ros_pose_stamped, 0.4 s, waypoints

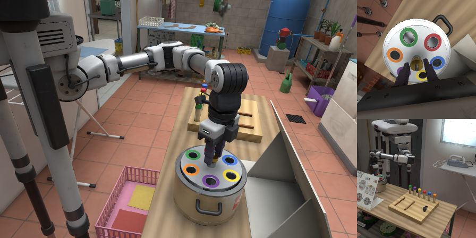R 398 -412 172, 0 1 -100, 99 -11 0, 36. Base. Camera -50 -595 570, 70 48 -52, 60 -80 7
pose: {position: {x: 0.3982, y: -0.4116, z: 0.1717}, orientation: {x: -0.745, y: -0.667, z: -0.002, w: 0.002}}
gripper: {position: 0.0361}
base: {forward: 0.0000, left: 0.0000, turn_left: 0.000}

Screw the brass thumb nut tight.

pose: {position: {x: 0.3974, y: -0.4110, z: 0.1709}, orientation: {x: -0.695, y: -0.719, z: -0.002, w: 0.002}}
gripper: {position: 0.0408}
